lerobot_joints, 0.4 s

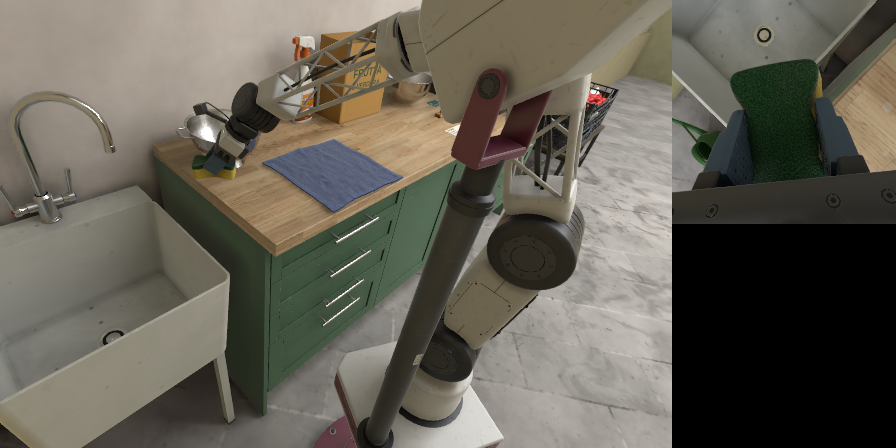R joints -36 -10 21 111 43 37 107, 532 469 1132, 12 59 -80, 98 -19 0, 48. Camera -385 516 1639, 73 -33 -60, -33 -94 12
{"j1.pos": -36.2, "j2.pos": -10.1, "j3.pos": 21.4, "j4.pos": 111.2, "j5.pos": 42.5, "j6.pos": 36.7, "j7.pos": 107.2, "grip.pos": 51}

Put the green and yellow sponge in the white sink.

{"j1.pos": -43.8, "j2.pos": -5.6, "j3.pos": 22.0, "j4.pos": 106.8, "j5.pos": 44.3, "j6.pos": 38.0, "j7.pos": 102.7, "grip.pos": 50}
